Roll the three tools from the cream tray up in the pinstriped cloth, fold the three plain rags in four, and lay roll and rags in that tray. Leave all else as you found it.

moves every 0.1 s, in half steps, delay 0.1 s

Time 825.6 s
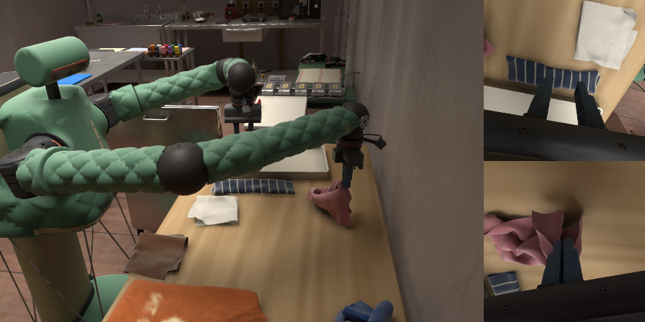C527 R573655503499600500509500400002e462599440 L497632533500600500400500509030e479601655

hold
hold
hold
hold
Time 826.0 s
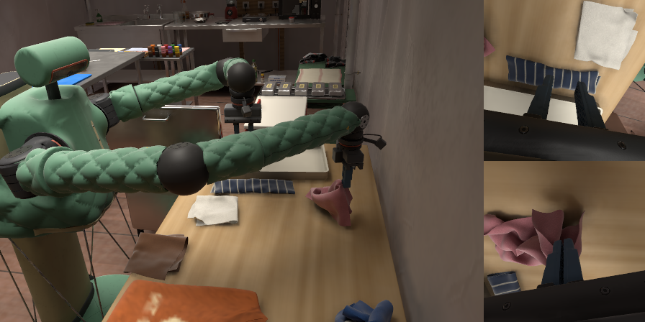C527 R573655503499600500509500400002e462599440 L497632533500600500400500509030e479601655

R494490498498496499500
R491480492498490499500
R484466484501482498500
R478454479500476500500
R472444474500470500500e492490488
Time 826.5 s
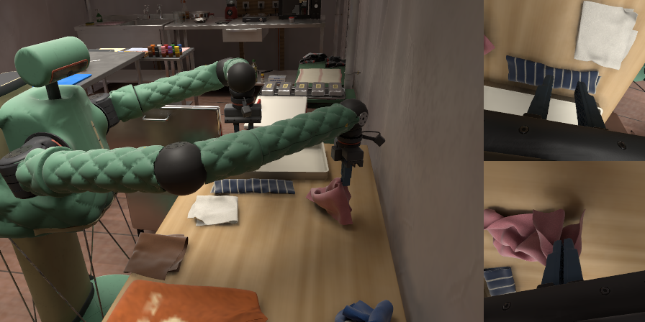C527 R571650501500600500518500402002e460597436 L497632533500600500400500509030e479601655

R470438470500466500500e489484485
R469436469500464500500e487484484
R470438467500464500500e487488484
R469442469500464500500e488494483
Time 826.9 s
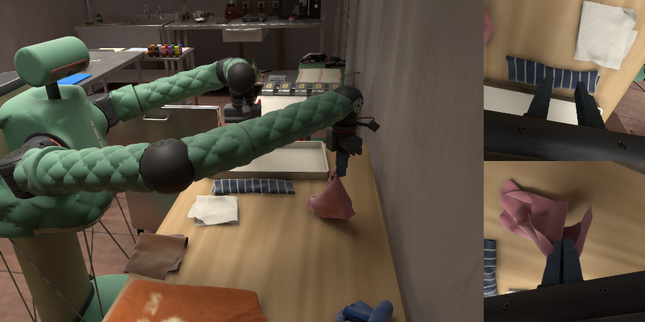C527 R566639495501600500539499408002e456592431 L497632533500600500400500509030e479601655

R467442467500464500500e488494483
R467446470500464500500e487492484
R467446467498464499500e486490483
R467448470500464497500e484492482
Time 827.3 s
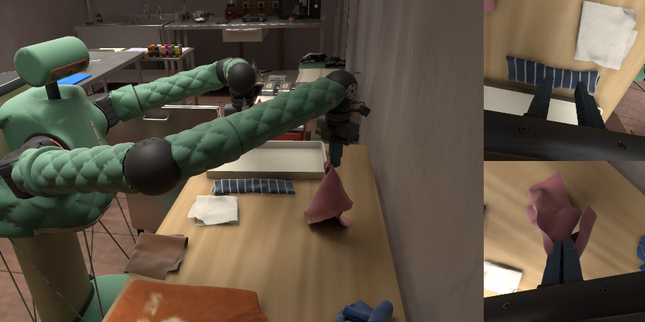C527 R558626487502600500565499424002e448587421 L497632533500600500400500509030e479601655

R469448469499464494500
R469448469499464494500
R467450470499466494500
R466454469499464494500
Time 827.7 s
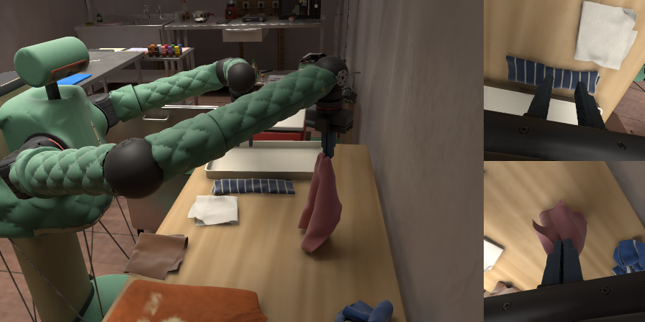C527 R552616480505600501583496444002e441585414 L497632533500600500400500509030e479601655

R466452469499464494500
R466454469499464494500e481496479
R467456470499464494500
R465456471499464494500
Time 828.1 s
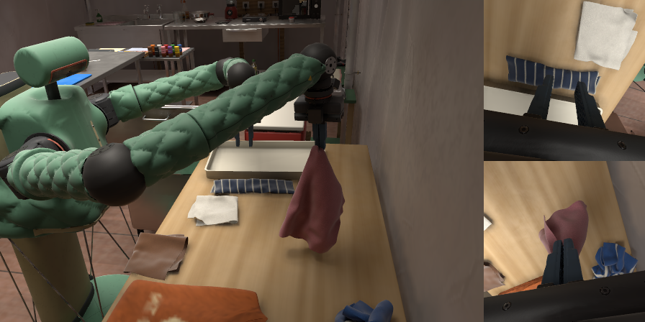C527 R545607472509600502594492468002e434583406 L497632533500600500400500509030e479601655

R466460472499466494500
R469462474498468496500
R472468477500472497500
R480478486500482497500
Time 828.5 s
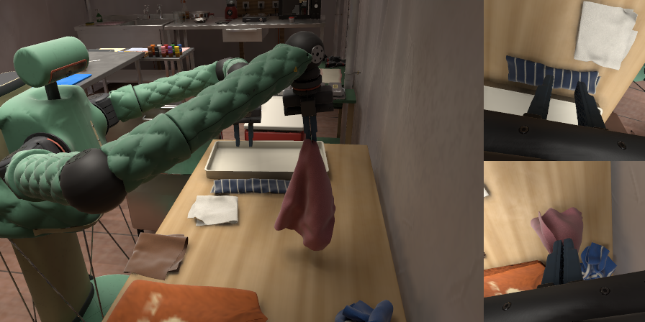C527 R538599466512599505599488492002e428584400 L497632533500600500400500509030e478601655

R486486491500490497500
R493490499498494499500
R496494502e508496509
Re511500509
